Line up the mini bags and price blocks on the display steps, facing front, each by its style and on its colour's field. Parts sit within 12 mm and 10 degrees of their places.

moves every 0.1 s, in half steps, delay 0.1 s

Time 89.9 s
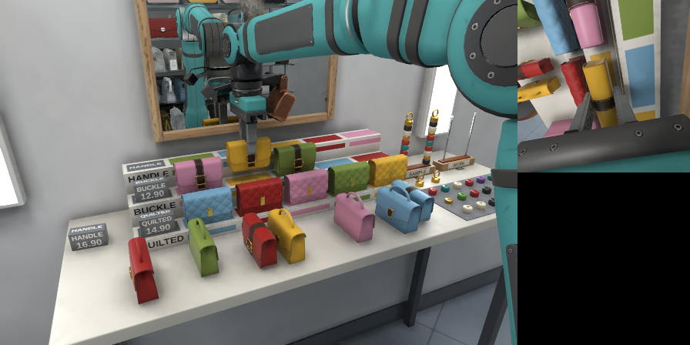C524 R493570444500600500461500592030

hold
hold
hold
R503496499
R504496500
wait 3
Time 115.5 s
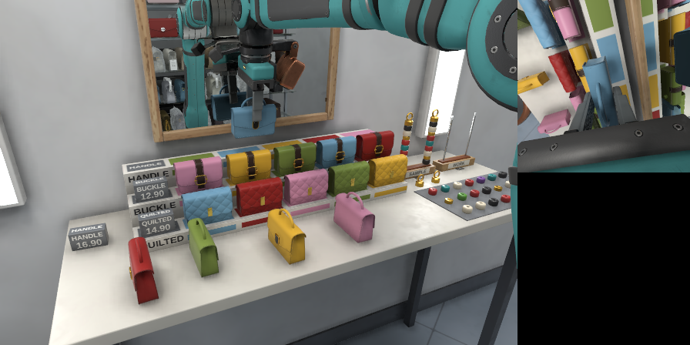C524 R494552453495599514465485593030

R478524511
hold
hold
hold
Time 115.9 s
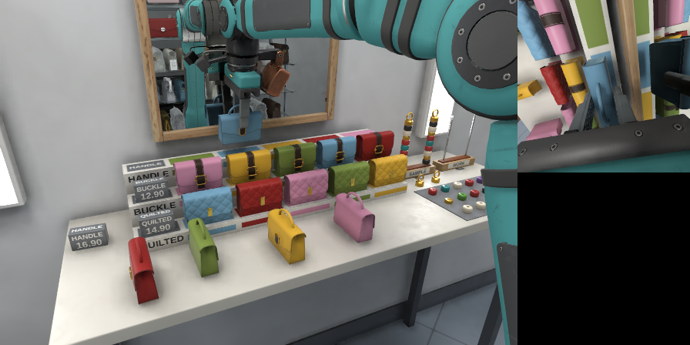C524 R488557455494599514462484591030

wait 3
R503498499
R504498500
hold
hold
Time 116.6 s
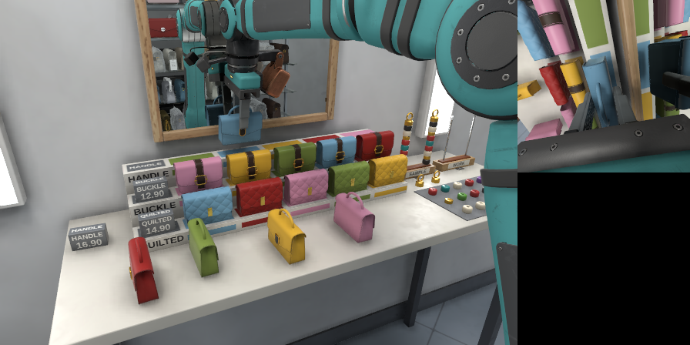C524 R488557455494599514462484591030

hold
hold
R499516502
R498534504
R498542506
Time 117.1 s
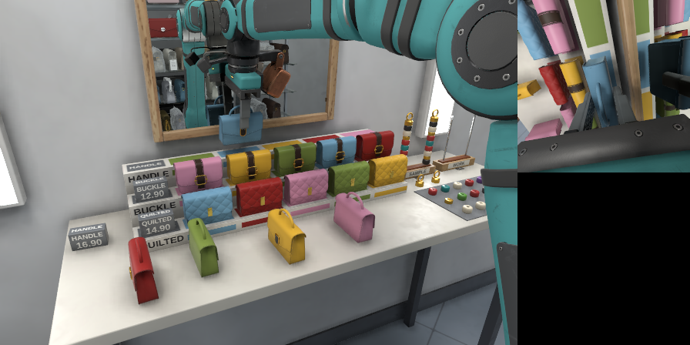C524 R489557456494599514462484591030

R498536504
R499522502
hold
hold
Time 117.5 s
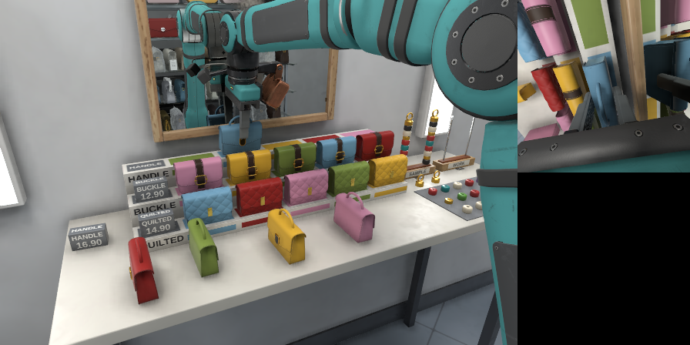C524 R488564457494599514462484591030

hold
R501498498500500500528
hold
hold
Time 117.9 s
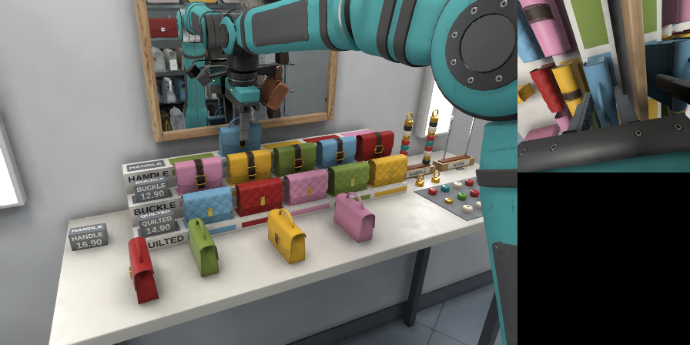C524 R488564457494599514462485591044

hold
R503494499
R504474495
R504450491500498500500
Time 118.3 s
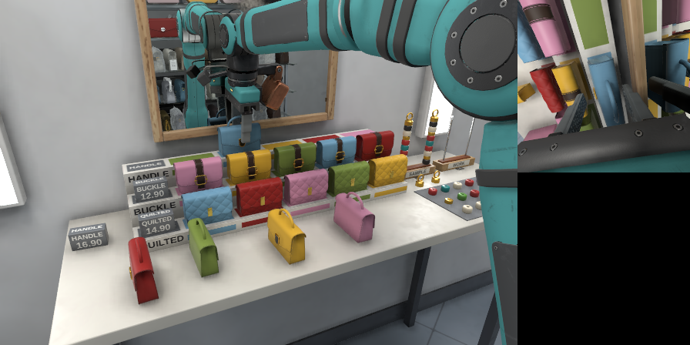C524 R488564457494599514462485591058

R506420485500492500500
R506404481500482500500
R510412472498468499500
R517436459496452498500
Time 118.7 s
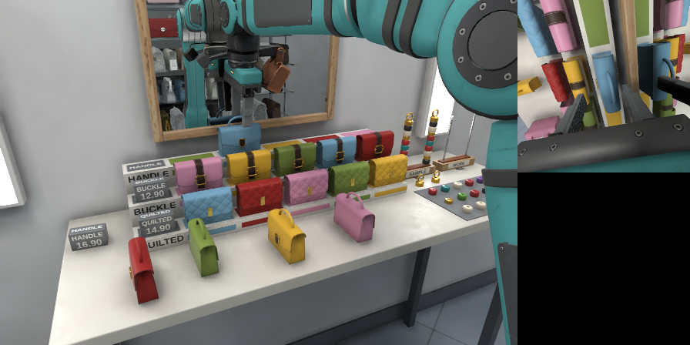C524 R489553455493599514457485589058

R523472442496440495500
R530502427494430494500
R535524419495424494500
R536536414494422495500
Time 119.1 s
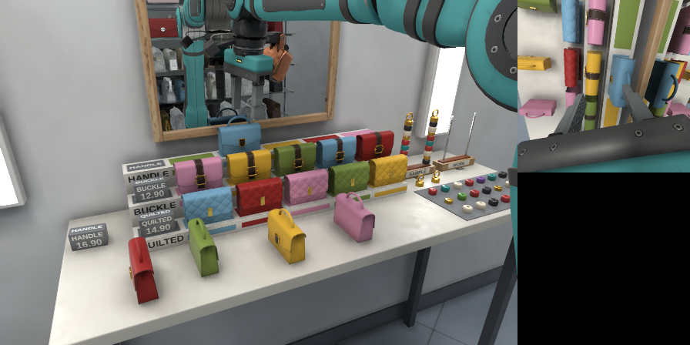C524 R492548446492599509430488570058

R539540414495422494500
R539540413495422493500
R539540414498420492500
R538540416499420492500
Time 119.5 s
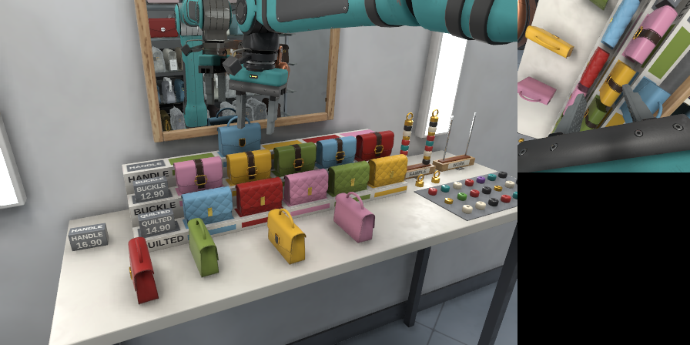C524 R498555432493600503406493534058

R539540415500420492500
R540542416499422492500
R540544415499422492500
R540548414500426492500
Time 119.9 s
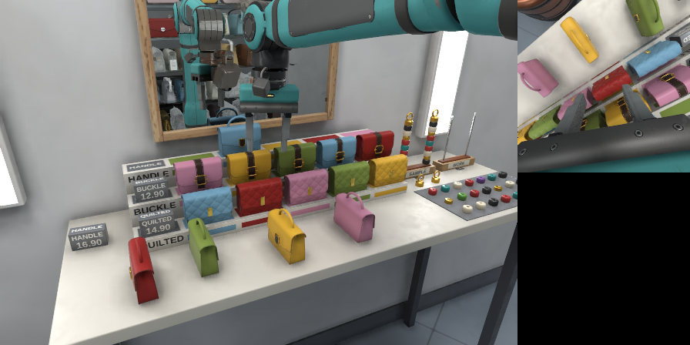C524 R504562419497600500401497490058

R542558411501442494500
R540568411501462496500
R532570427
R523566449500492500500
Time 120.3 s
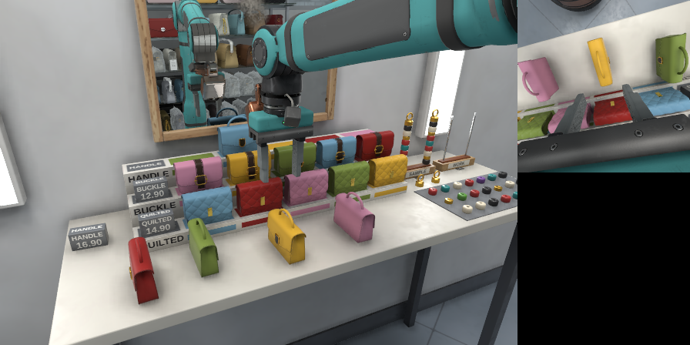C524 R511572405500600500408500460058

R513546471
hold
hold
hold
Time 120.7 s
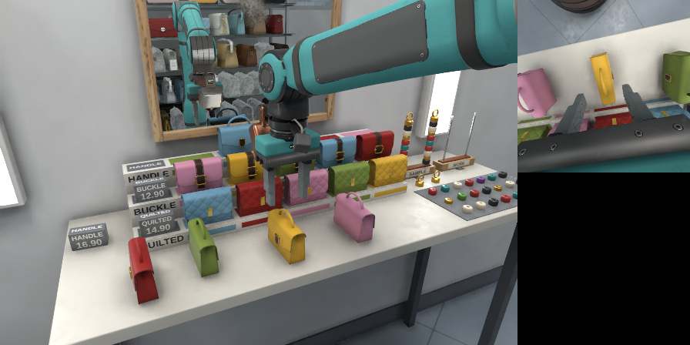C524 R513579400500600500409500459058

hold
R502526501500500500494
R502556501
R500580500
R501586498
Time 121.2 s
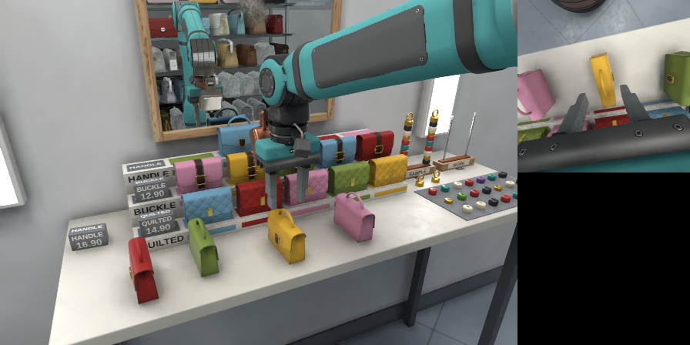C524 R513585400500600500409500459052

R502572496
R502554496
R501532498
hold
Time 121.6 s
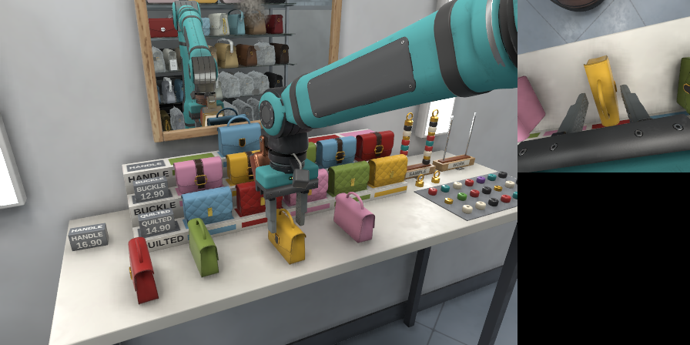C524 R513595400500600500409500459052

hold
hold
hold
R501498498499500502460
R501498498499500502460
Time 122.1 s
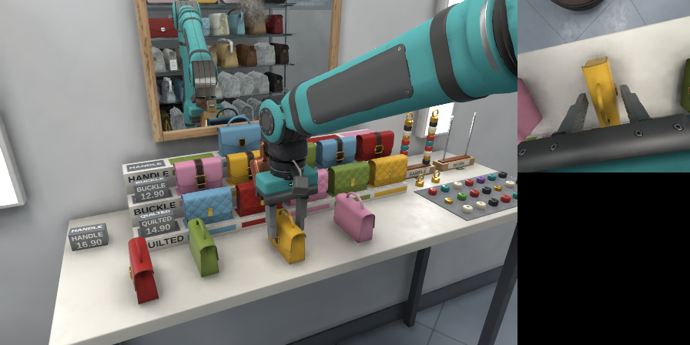C524 R513597400500600500409500459052

R503498499500500500460
R503498499500500500490
R501494498500500500490
R502478501500498500490
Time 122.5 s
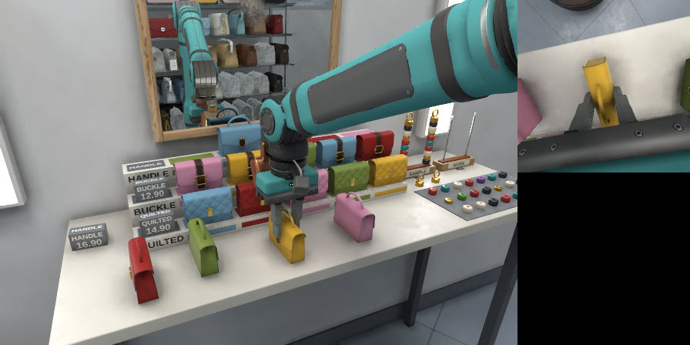C524 R513597400500600500409500459030

R501454503501492498490
R502424514501478498500
R504398529502462496500
R507384548504446496500
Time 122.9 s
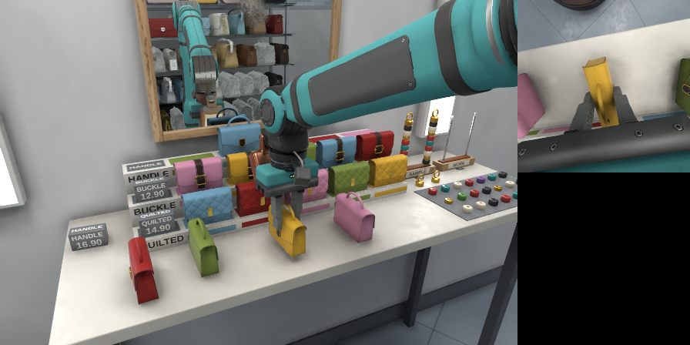C524 R513592401500600500411500455030

R509378568505434496500
R510382587506428495500
R512390601507426495500
R512402613507426496500
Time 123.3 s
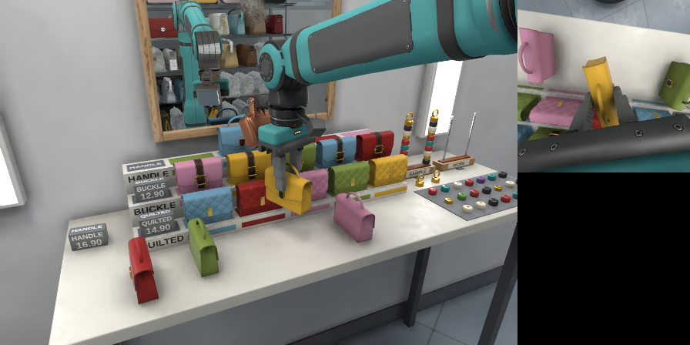C524 R514573411502600503431504428030

R511410621506426495500
R513418626507426496500
R513424630507426496500
R513430634508426499500
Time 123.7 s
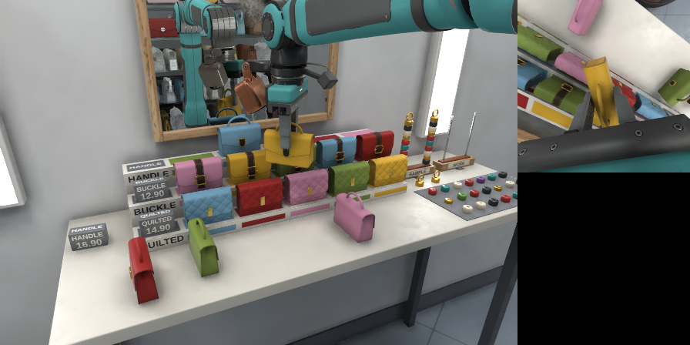C524 R515558430502600507465507406030

R512436635508426500500
R510450632508430501500
R508470624508434502500
R504504602508444500500
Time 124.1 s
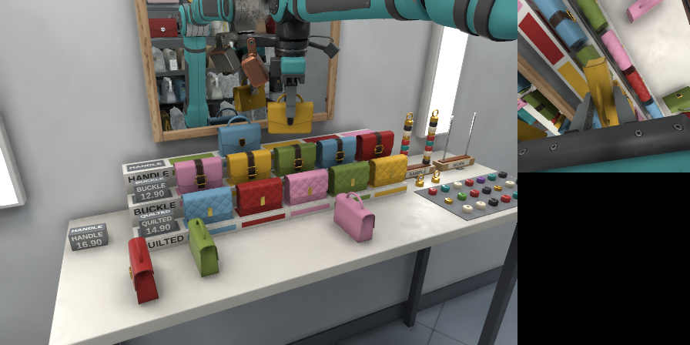C524 R517548451499599511506511401030

R501534577506454501500
R498552547506468501500
R496558526504478501500
R497542509
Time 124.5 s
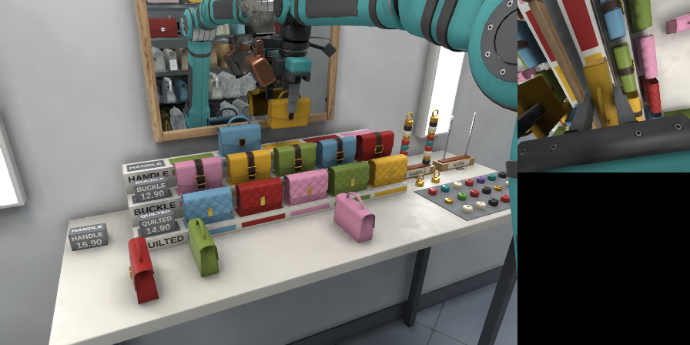C524 R518552466495599513532514407030

hold
R498506499500498500500
R499500497
hold
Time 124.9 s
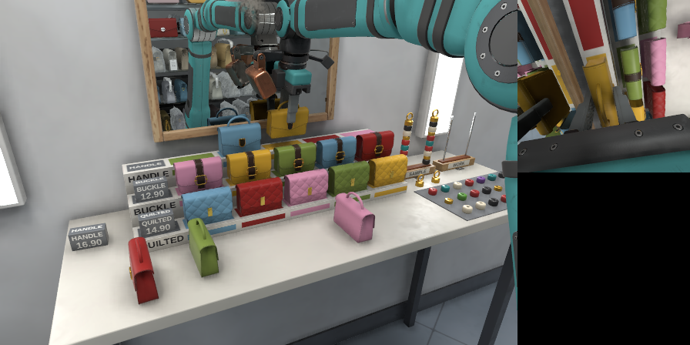C524 R517557467494599514537516409030

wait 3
R499496497
hold
hold
R497516501
R495532502501498498500
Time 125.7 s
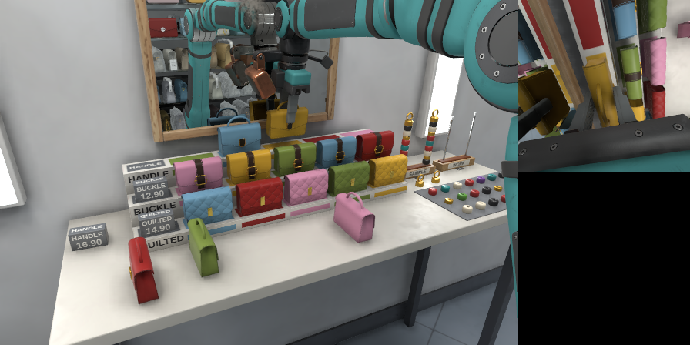C524 R517557467494599514537515409030

R494540504
R495534502
R497522501
R500510500502500501500
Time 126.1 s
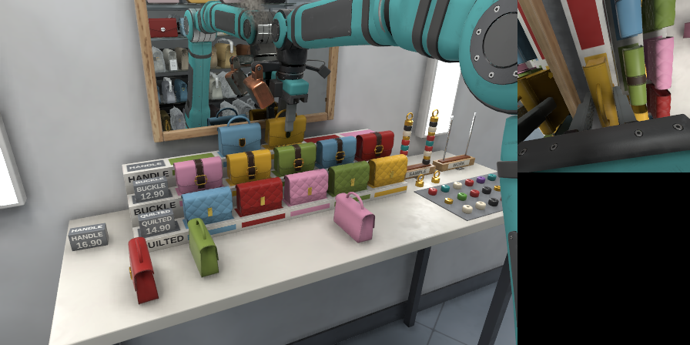C524 R516563468494599514538515409030

hold
R501498498
hold
hold
R499498497500500500527
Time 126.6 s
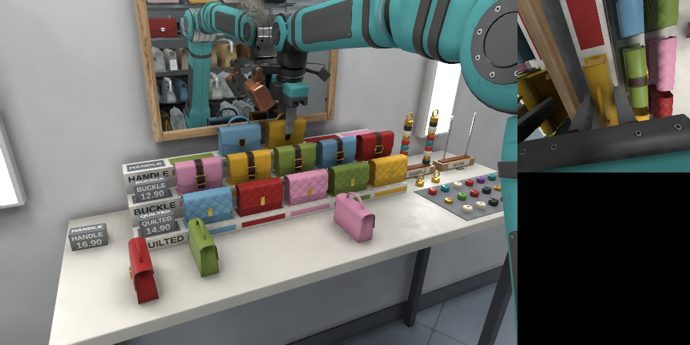C524 R516564468494599515538516409030

hold
hold
hold
R502484496
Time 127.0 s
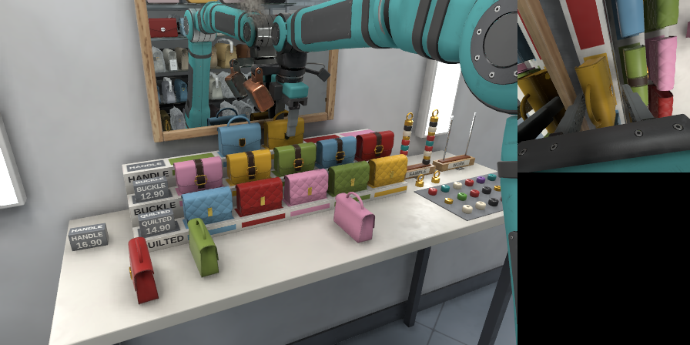C524 R516565468494599515538516409057

R503464493
R505434489
R506410485
R502406479500498500500
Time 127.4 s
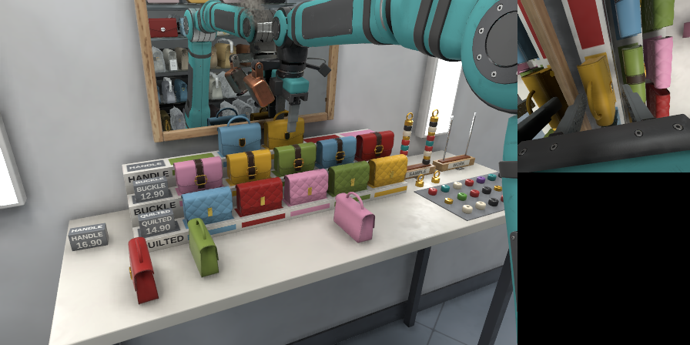C524 R516560468494599515538516409057

R495420470500494500500
R483450454498482499500
R467484436496464498500
R455510420495446496500
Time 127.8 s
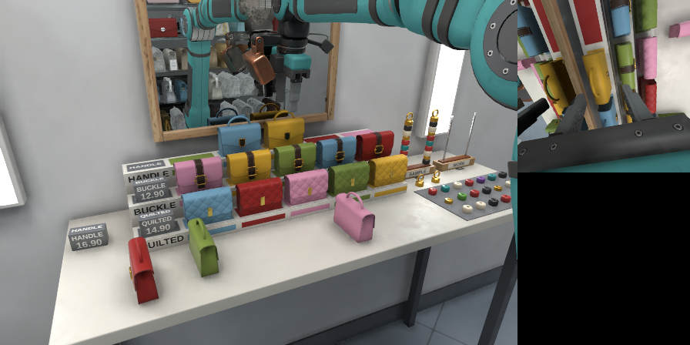C524 R516548464494599514541516410057

R449528412496432495500
R446534409494426494500
R447536411494422495500
R447538411494422494500
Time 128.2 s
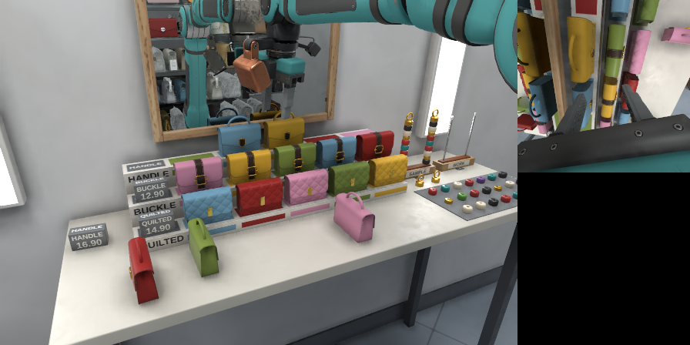C524 R508551451492599510569512428057

R448538410495422494500
R449538409496422493500
R450536411496422493500
R449536412497422493500
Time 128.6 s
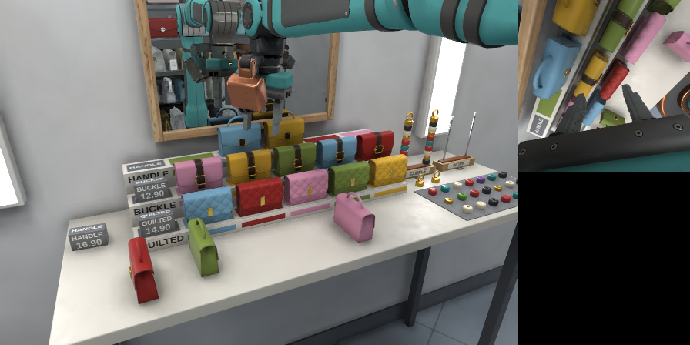C524 R499557437493600504593508464057

R450538412498422492500
R449538413499422492500
R448538410500424492500
R443540404500434494500
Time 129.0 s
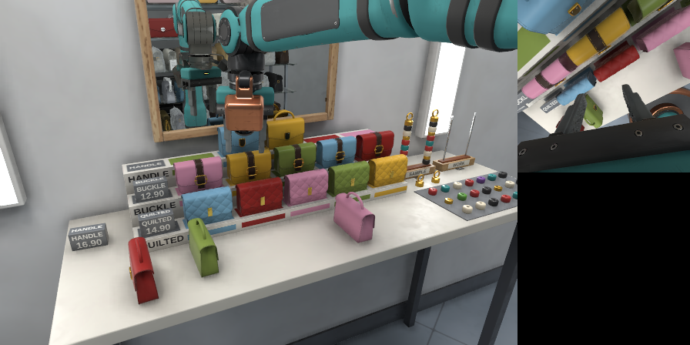C524 R491564423497600500600503507057

R436548391501452496500
R430550385501472498500
R431550384
R440548401
